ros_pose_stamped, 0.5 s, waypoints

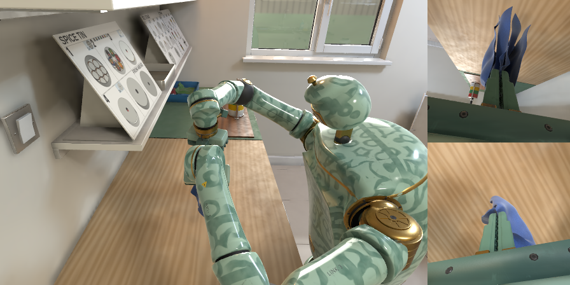R 511 -69 223, -8 -24 -97, -94 34 0, 2. L 511 31 214, 0 -68 -73, 100 0 0, 2. Base. Camera 480 656 676, 3 -88 -47, -100 -4 2
right_pose: {position: {x: 0.5106, y: -0.0689, z: 0.2234}, orientation: {x: 0.568, y: -0.813, z: 0.074, w: 0.103}}
right_gripper: {position: 0.0018}
left_pose: {position: {x: 0.5108, y: 0.0313, z: 0.2143}, orientation: {x: 0.658, y: 0.659, z: -0.258, w: 0.258}}
left_gripper: {position: 0.0024}
base: {forward: 0.0000, left: 0.0000, turn_left: 0.000}

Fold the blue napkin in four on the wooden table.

right_pose: {position: {x: 0.5572, y: -0.0686, z: 0.2065}, orientation: {x: 0.573, y: -0.809, z: 0.072, w: 0.107}}
left_pose: {position: {x: 0.5567, y: 0.0315, z: 0.1973}, orientation: {x: 0.658, y: 0.659, z: -0.259, w: 0.258}}
left_gripper: {position: 0.0055}
base: {forward: 0.0002, left: 0.0005, turn_left: 0.000}
